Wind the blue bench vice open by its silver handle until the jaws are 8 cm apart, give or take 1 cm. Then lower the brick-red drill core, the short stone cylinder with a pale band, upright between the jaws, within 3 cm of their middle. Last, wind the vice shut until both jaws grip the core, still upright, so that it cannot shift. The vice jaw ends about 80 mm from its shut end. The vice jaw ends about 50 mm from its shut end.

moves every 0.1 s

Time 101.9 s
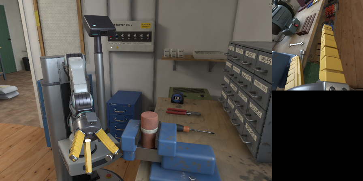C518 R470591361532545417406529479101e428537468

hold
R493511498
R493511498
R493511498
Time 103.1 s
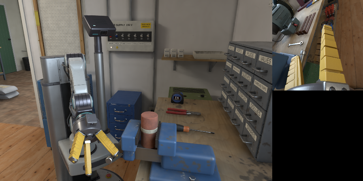C518 R470592361532545417406528480101e429537468

hold
R494509499
hold
R494509499
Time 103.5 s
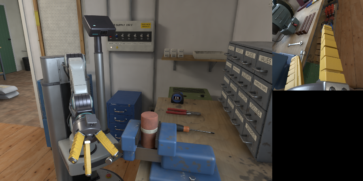C518 R470592361532546417406528480101e429537467

R494511499
R495511499
R495511499
hold
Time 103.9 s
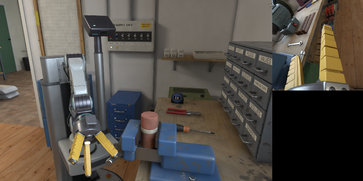C518 R470593361532545417406528480101e429537467

hold
R495510499
R495510499
R495510499
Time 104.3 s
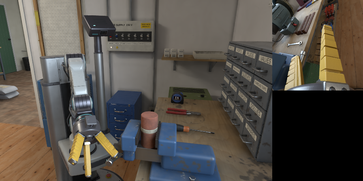C518 R470593361532545417406528480101e429537467

hold
R495510499
hold
hold
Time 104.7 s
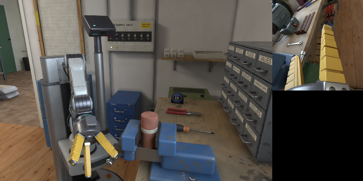C518 R470594361532546417406528480101e429537467

R495509499
R495509499
R495509499
hold
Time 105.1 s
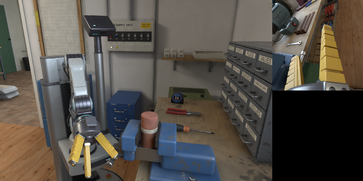C518 R470594360532546417406528480101e429537467

R495509499501500502500
hold
hold
hold
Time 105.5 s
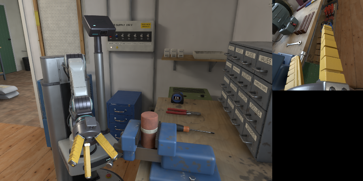C518 R469595360531546417406528480101e429537466

R496508500
R496508500
R496508500
R496508500
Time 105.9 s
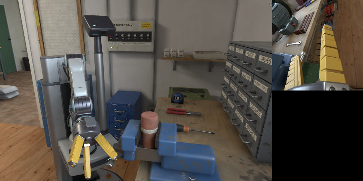C518 R469595360531546417406528480101e429537466

hold
R497508500
R497508500
R497508500
